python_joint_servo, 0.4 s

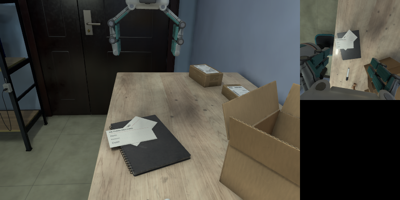R joints 73 12 122 0 90 -61, 183 -491 240, -1 0 -100, -21 -98 0, 120. Torso joints 139. Camera -274 -381 356, 86 -23 -45, -25 -97 2
arm.servo_j([1.267, 0.210, 2.122, -0.005, 1.573, -1.058])
arm.gripper.move(0.120)
torso.move(0.139)

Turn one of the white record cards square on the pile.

arm.servo_j([1.160, 0.452, 2.382, -0.005, 1.567, -0.835])
